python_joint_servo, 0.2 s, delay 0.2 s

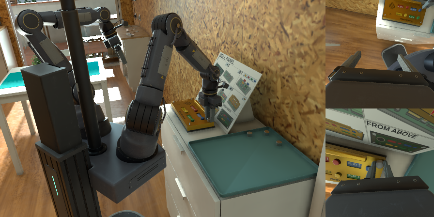R joints -34 44 -46 102 14 44 3, 466 -212 861, 0 0 -100, -28 -96 0, 22. L joints 1 -15 13 111 -11 71 -19, 336 212 1123, 27 -15 -95, -50 -86 0, 110. Torso joints 487. Base. Camera -556 -875 1493, 66 62 -43, 66 -75 -7
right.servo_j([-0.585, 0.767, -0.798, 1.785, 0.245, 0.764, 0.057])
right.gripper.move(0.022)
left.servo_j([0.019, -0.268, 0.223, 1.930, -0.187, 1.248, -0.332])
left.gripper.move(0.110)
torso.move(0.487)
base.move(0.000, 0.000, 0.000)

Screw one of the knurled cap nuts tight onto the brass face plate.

right.servo_j([-0.712, 0.895, -1.022, 1.781, 0.520, 0.823, 0.776])
right.gripper.move(0.000)
left.servo_j([0.019, -0.268, 0.223, 1.931, -0.187, 1.247, -0.333])
